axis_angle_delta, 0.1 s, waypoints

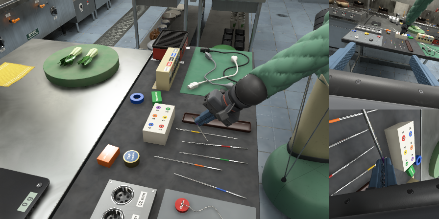R 532 -679 114, -7 -65 -76, -4 -76 65, 4. L 750 104 323, 2 -99 -11, -100 -2 -1, 110. Camera 1167 -629 677, -75 -20 -63, -25 97 -1

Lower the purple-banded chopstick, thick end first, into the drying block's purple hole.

right position: -0.3 -0.4 1.5; rotation: -0.15 -0.59 -0.79 23.5; gripper: 0.0
left position: 0.0 -0.1 0.0; rotation: 0.79 -0.61 0.07 0.1
